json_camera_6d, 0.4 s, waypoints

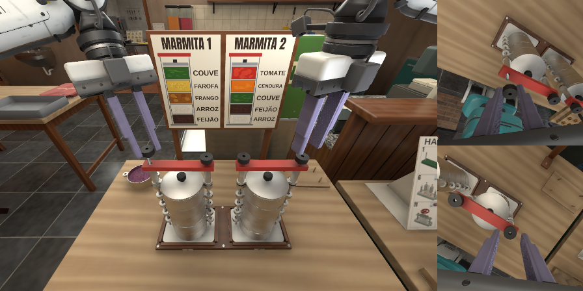R 183 -4 344, 0 79 61, 92 -24 32, 40. L -149 4 344, 26 92 30, 78 -38 50, 27. Base. Head 0 37. Camera 546, 0 -80 -61
{"right": {"position": [0.183, -0.004, 0.344], "rotation": [-0.401, -0.557, 0.727, 0.916, -0.243, 0.319], "gripper": 0.040}, "left": {"position": [-0.149, 0.004, 0.344], "rotation": [-0.569, -0.107, 0.815, 0.781, -0.379, 0.496], "gripper": 0.027}, "base": [0.000, 0.000, 0.000], "head": [-0.002, 0.651]}

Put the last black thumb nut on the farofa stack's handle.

{"right": {"position": [0.183, -0.004, 0.344], "rotation": [-0.401, -0.557, 0.727, 0.916, -0.243, 0.319], "gripper": 0.040}, "left": {"position": [-0.155, 0.006, 0.352], "rotation": [-0.570, -0.107, 0.815, 0.781, -0.379, 0.496], "gripper": 0.017}, "base": [0.000, 0.000, 0.000], "head": [-0.002, 0.650]}
